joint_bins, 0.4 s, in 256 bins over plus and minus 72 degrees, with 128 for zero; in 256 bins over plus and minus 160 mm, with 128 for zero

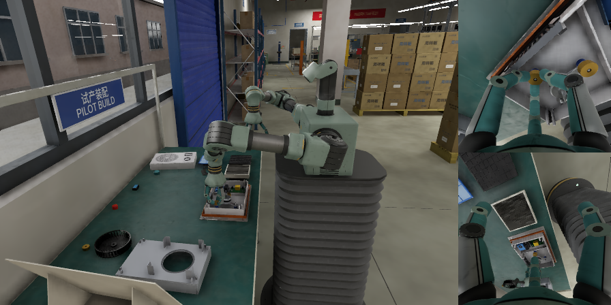R joints 101 75 -80 133 -120 128 65, 324 -344 1044, 1 1 -100, -63 78 0, 142, tips 0 -82 147, 71 41 146, -71 41 146. L joints 103 8 -126 96 -97 66 -41, 479 21 861, 1 1 -100, -23 -97 -1, 18, tips 0 18 147, 11 -10 146, -16 -9 147. Torso joints 360. Base. Camera 257 1143 1545, 13 -92 -36, -99 -12 -3

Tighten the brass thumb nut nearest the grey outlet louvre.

128 128 128 128 128 128 128 255 128 128 128 128 128 128 128 128 128 128 128 128 128 128 128 128 26 128 132 132 132 124 133 122 127 134 128 128 128 128
